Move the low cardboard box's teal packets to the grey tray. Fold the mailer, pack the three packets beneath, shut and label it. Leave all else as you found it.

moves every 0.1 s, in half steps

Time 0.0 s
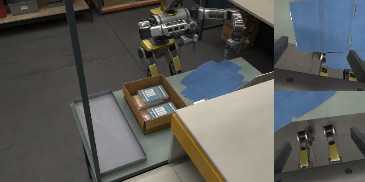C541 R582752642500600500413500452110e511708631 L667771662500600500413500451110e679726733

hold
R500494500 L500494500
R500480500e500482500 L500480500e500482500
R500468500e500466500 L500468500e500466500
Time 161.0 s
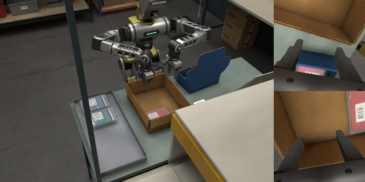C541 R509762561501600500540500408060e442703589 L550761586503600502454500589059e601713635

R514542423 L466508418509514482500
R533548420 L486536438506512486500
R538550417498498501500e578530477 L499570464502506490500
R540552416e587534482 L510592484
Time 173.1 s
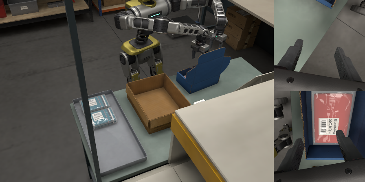C541 R599757628500600500569500427060e531683604 L634757660500600500432500573059e635697730

B497500541
B498500524
L499498498
R498500496 L500498496
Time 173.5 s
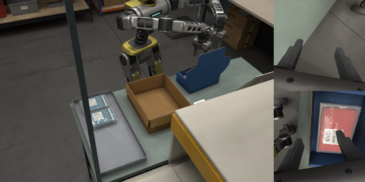C541 R602757634500600500573500432060e538683607 L635756668500600500427500569059e630697741

L500500496
hold
hold
hold
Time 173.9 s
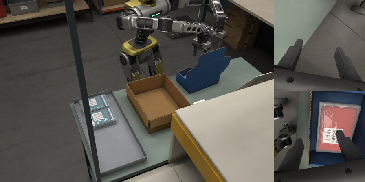C541 R602757633500600500573500432060e537682607 L635757668500600500427500569059e631697740

R483468475500510500500 L508486473493508508500
R465434451500518500460 L519472445487516518500
R460422440500522500460 L519464433483518520500
R461424442501522502460e449452463 L520464435483518520475
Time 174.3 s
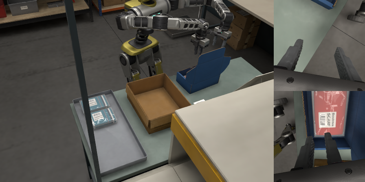C541 R595743623501600500563500422020e530675599 L638751657487599491436498576059e632697734

R461424446501522502479e449450470 L520466438483520520500
R462424445500522500500e449454475 L520466438482520521500
R475422443500520500500 L521468437482518521500
R495420442499516503500 L521474437485516519500
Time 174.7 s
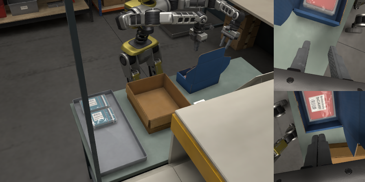C541 R588726611501600500550500414000e519665594 L643743643469593482448499585034e634697722

R523424445499508503500 L524482429489512513500
R545436447 L530492423493508508500
R550474440 L532502423
R547510435e547532530 L530510423
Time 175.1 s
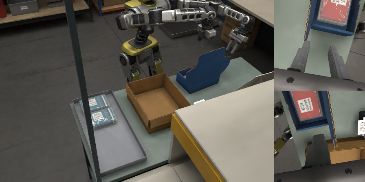C541 R597716598500600501548501412000e524666598 L649742626462590480452500588034e632697701

R531520452e532524522 L520508447
R512508480
hold
R501500502
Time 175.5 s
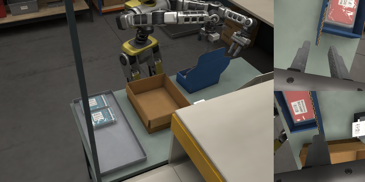C541 R600718594500600500549500413000e529669601 L650743622463590480452500588034e629697691

hold
L502500499
R500504500500502500500
R499516498 L500500500
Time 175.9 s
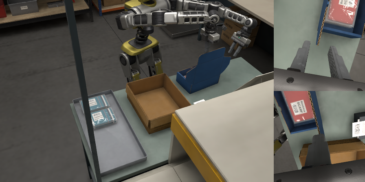C541 R600718594500600500548500412000e529669601 L651743622463591480452500588034e629697691

R499522498499502498500
R496516502
R494508510
R490510516
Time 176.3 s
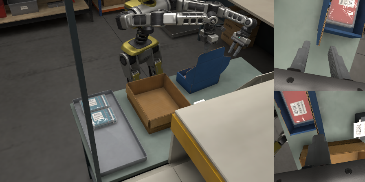C541 R599721595501600499547499412000e527670599 L651743622463591479452500588034e629697691

R488514520
R486518525
R483526532
R480540535
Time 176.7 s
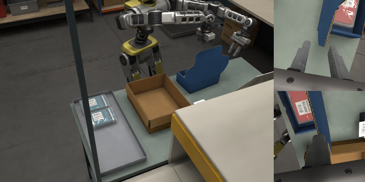C541 R596721601502600499547498412000e524667597 L650742622463591479452500588034e629697691

R479556538
R482574534e494512488
R487574527e497514490
R490562519e502518490
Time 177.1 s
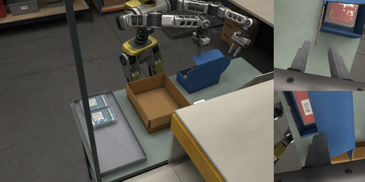C541 R592734608500600499547499412000e522669594 L651743622463591480452500588034e629697691

R496558509e505522493
R503558496
R507556487
R510550481
